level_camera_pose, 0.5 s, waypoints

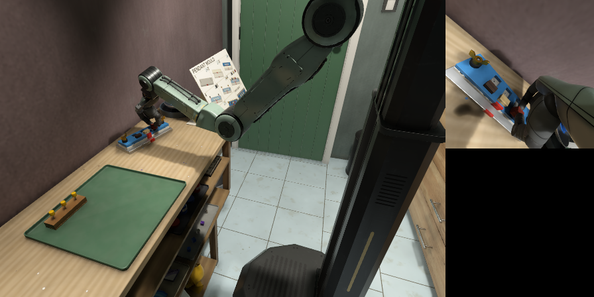R -303 535 1037, 28 94 18, -79 13 60, 2, tips 22 41 128, 25 69 131, 8 54 76, -13 52 67. Base. Camera 585, -1 54 84, 100 2 0
R424634509528594518421513560002t500500500i500500500m500500500r500500500 B500500500

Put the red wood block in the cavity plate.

R423634509529591529420506560000t501510496i502490495m500499501
